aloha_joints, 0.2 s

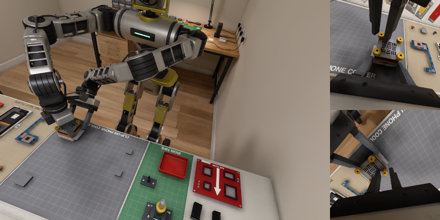R joints 91 19 -99 72 -86 82 -106, 527 -84 66, 0 0 -100, 35 94 0, 25. L joints 89 -18 -121 83 -136 83 -56, 469 -115 23, 78 9 -61, 11 -99 0, 66. Torso joints 381. Base. Camera 747 325 571, -69 -18 -70, -37 92 13
[1.561, -0.314, -2.117, 1.442, -2.375, 1.442, -0.982, 0.60, 1.588, 0.329, -1.728, 1.258, -1.509, 1.429, -1.856, 0.23, 0.381, 0.000, 0.000, 0.000]

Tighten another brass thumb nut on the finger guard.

[1.561, -0.314, -2.117, 1.441, -2.374, 1.441, -0.983, 0.45, 1.580, 0.330, -1.714, 1.257, -1.519, 1.437, -2.354, 0.23, 0.381, 0.000, 0.000, 0.000]
